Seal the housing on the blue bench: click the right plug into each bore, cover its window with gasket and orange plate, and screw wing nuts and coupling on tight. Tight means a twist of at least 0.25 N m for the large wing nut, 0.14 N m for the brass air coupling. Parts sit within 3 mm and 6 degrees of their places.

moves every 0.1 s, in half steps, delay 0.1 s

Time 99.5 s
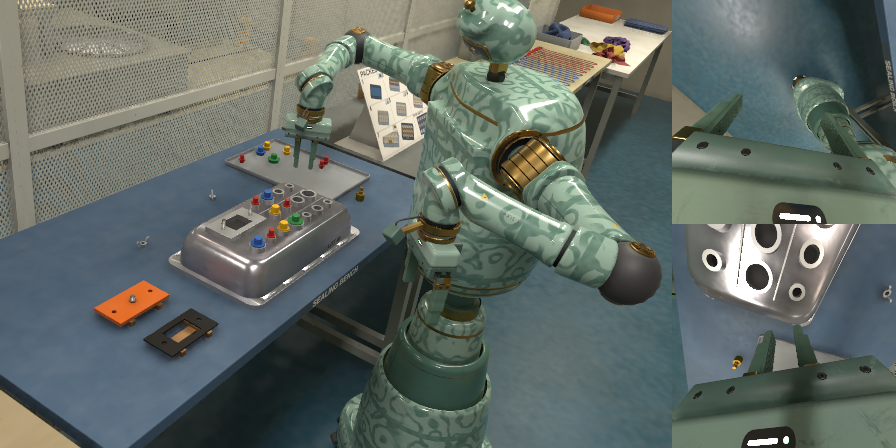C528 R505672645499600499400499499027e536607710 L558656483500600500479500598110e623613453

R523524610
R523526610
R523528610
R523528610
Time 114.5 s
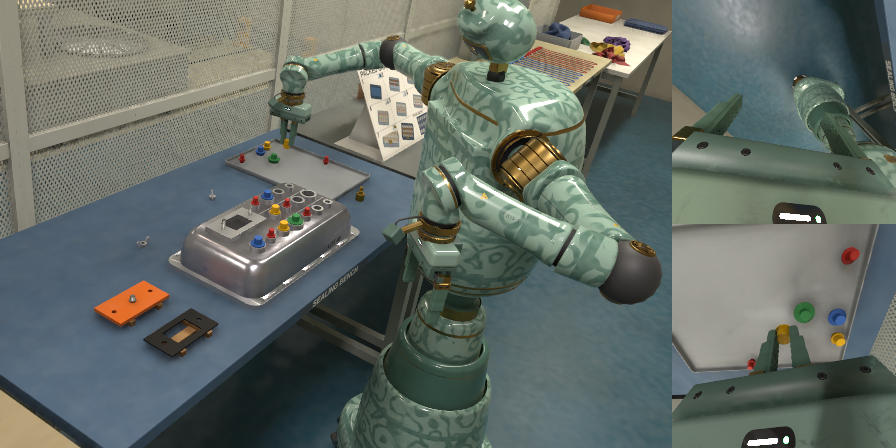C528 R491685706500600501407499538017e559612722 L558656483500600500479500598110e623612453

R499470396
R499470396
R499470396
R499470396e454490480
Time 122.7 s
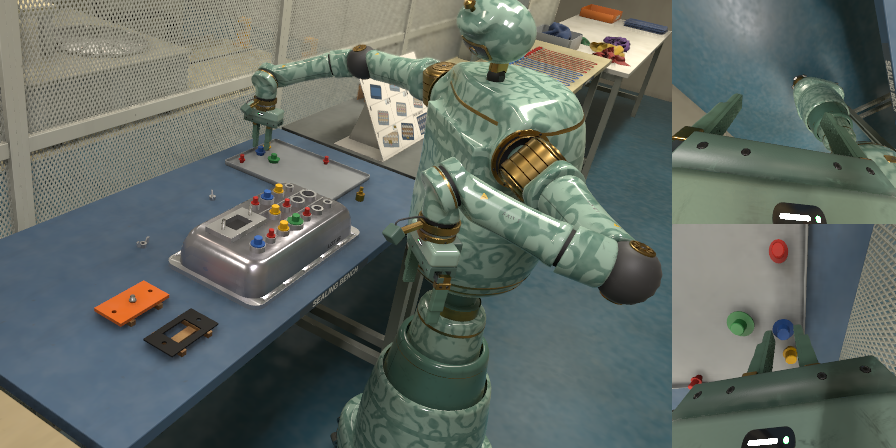C528 R471700724500600500407500538028e538619710 L558656483500600500479500598110e623612453

R500510500
R500510500
hold
hold
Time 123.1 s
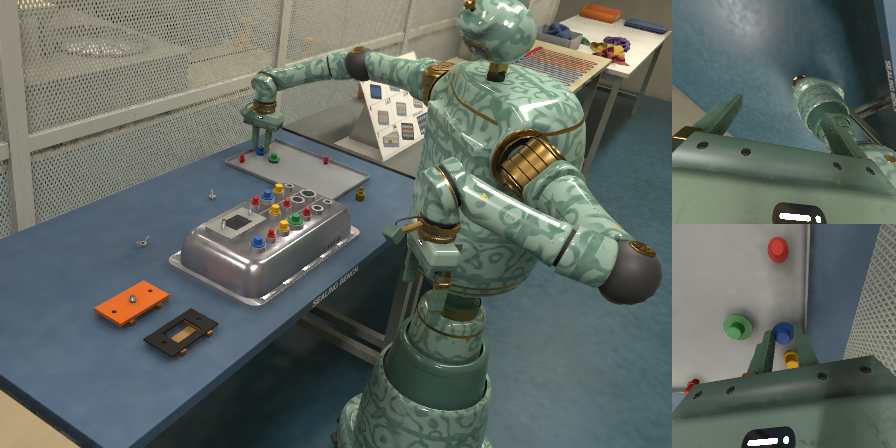C528 R471702724500600500407500538028e537620710 L558656483500600500479500598110e623612453

R500502500500500500473
hold
hold
R502504500
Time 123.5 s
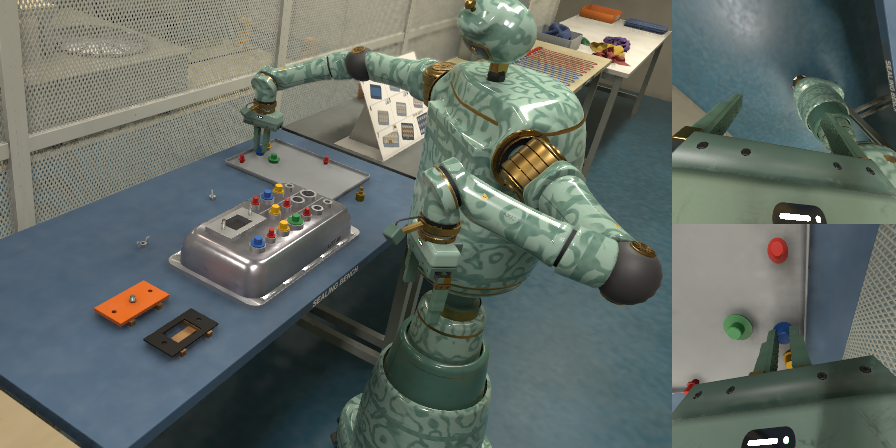C528 R471701724500600500407499538016e537620710 L558656483500600500479500598110e623612453

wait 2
R502478498
R504454490
R512442460498500500500
R521448428
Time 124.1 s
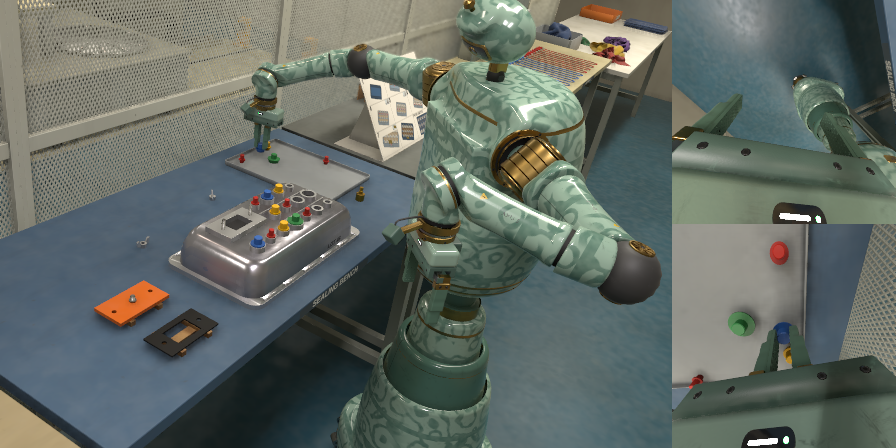C528 R471695723500600501407499538016e541616713 L558656483500600500479500598110e623612453

R527456408
R527462400
R527466398
R529466396
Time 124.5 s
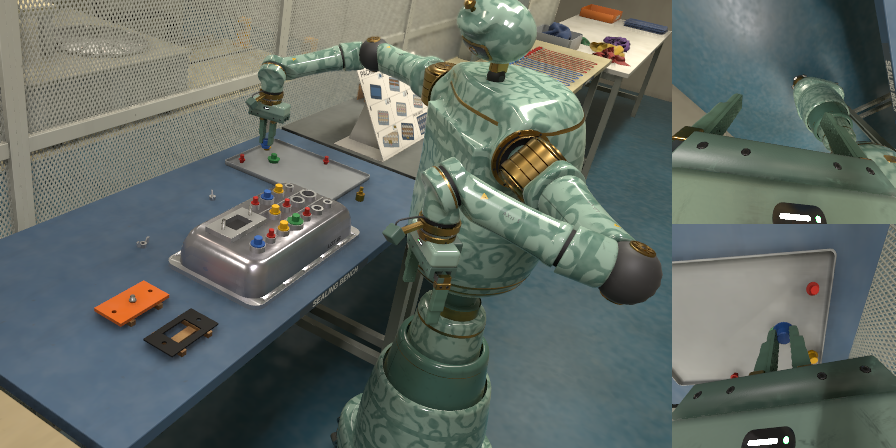C528 R477686704499600501407499538016e547613717 L558656483500600500479500598110e623612453

R529466394
R529466396
R527466396
R527466396
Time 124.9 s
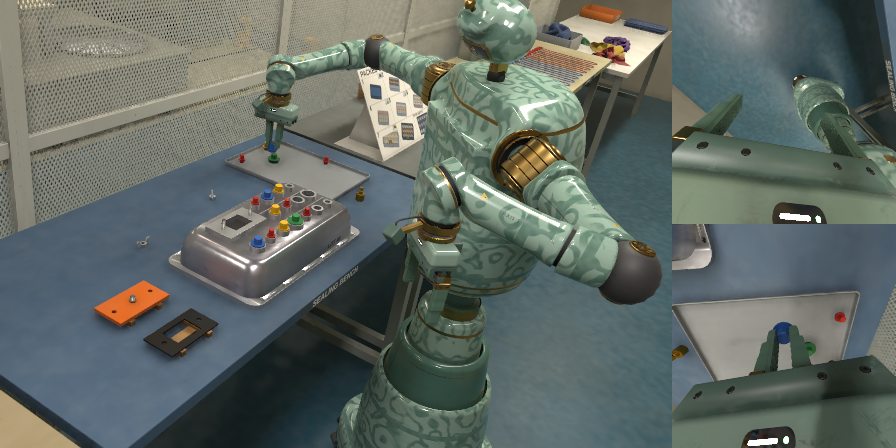C528 R483679682499600501407499538016e546612716 L558656483500600500479500598110e623612453

R527466396498500498500e470488482
R529466396
R529468396
R529472394
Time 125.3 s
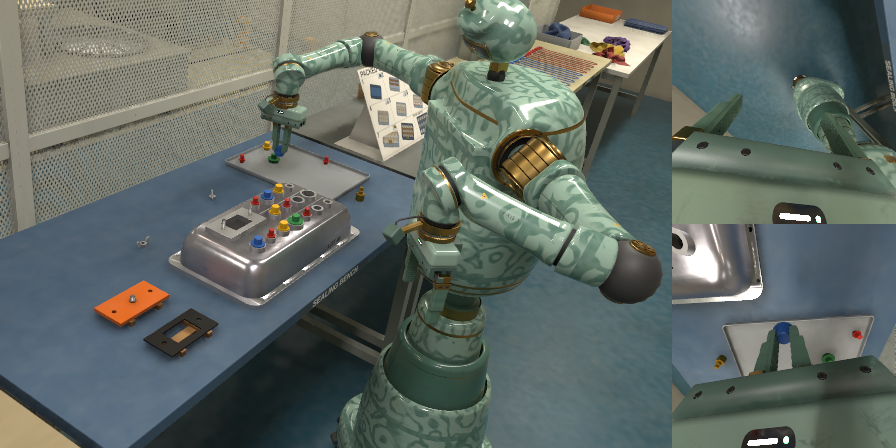C528 R489672660499600500407499538016e538610712 L558656483500600500479500598110e623612453

R527478394
R529484392
R531492394
R531498394
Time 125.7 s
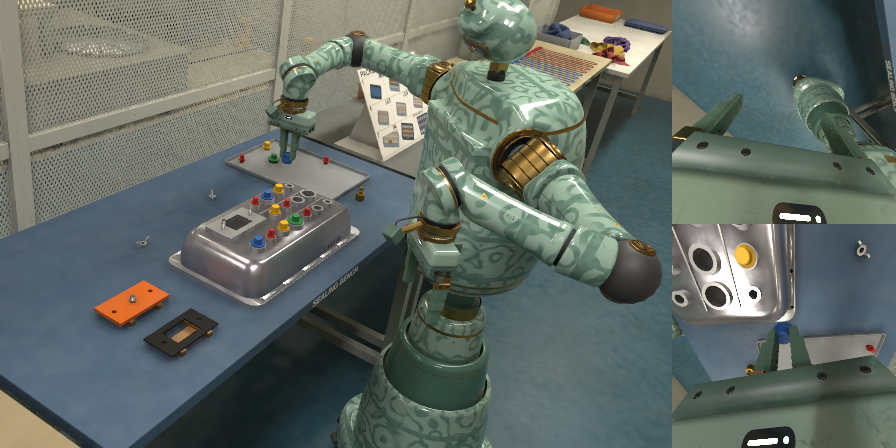C528 R495668638500600501407500538016e526609701 L558656483500600500479500598110e623612453

R529500394e441500425
R529502396
R523512416
R517524442
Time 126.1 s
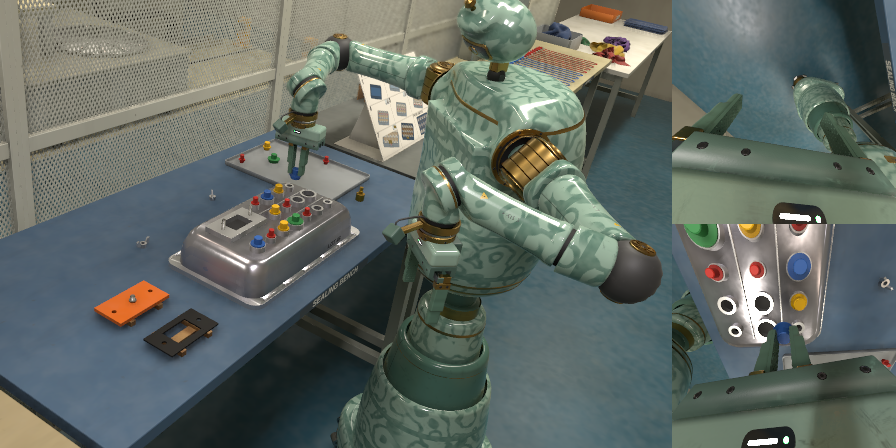C528 R501668616500600501407500538016e515610686 L558656483500600500479500598110e623612453

R510536470
R504538490
R500524500
R500508500
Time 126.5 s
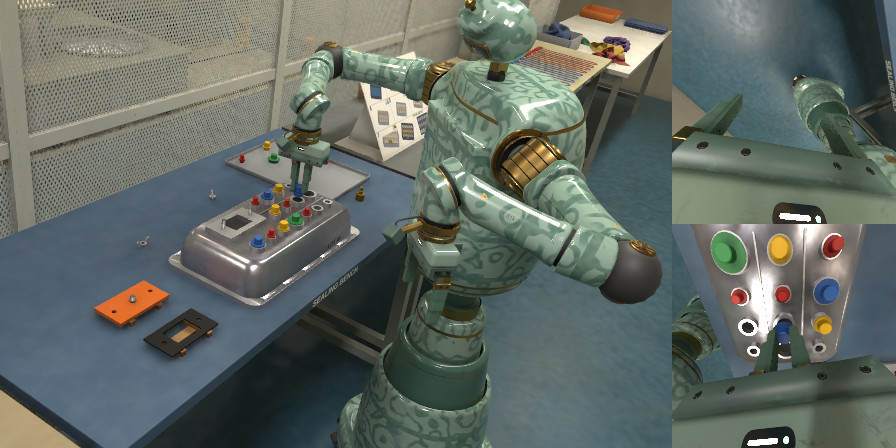C528 R503676610500600500407500538016e514614682 L558656483500600500479500598110e623612453

hold
hold
hold
R500500502
R500502502
